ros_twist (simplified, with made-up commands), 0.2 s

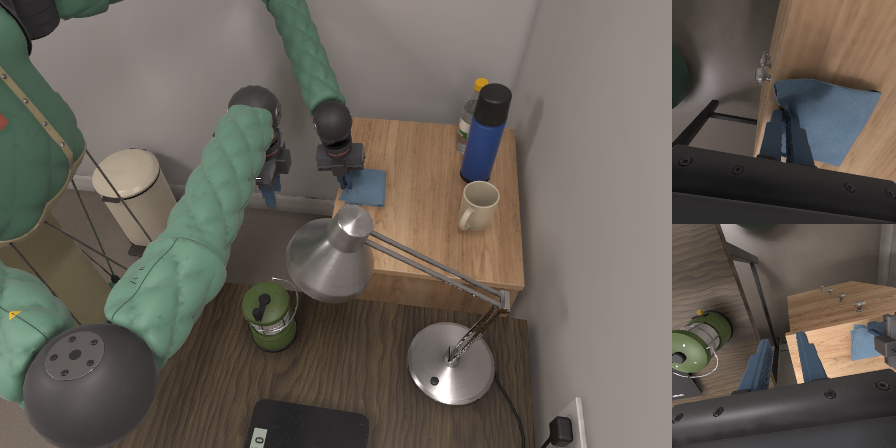R 599 48 973, 0 -1 -100, 0 100 -1, 30. L 710 261 775, 12 0 -99, 99 4 12, 7. Camera 863 -567 1736, -13 58 -80, 99 16 -5

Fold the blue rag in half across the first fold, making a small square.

right_twist: {linear: {x: 0.000, y: 0.000, z: 0.000}, angular: {x: 0.00, y: 0.00, z: 0.00}}
right_gripper: {position: 0.030}
left_twist: {linear: {x: 0.016, y: 0.001, z: 0.002}, angular: {x: 0.00, y: 0.00, z: 0.00}}
left_gripper: {position: 0.008}
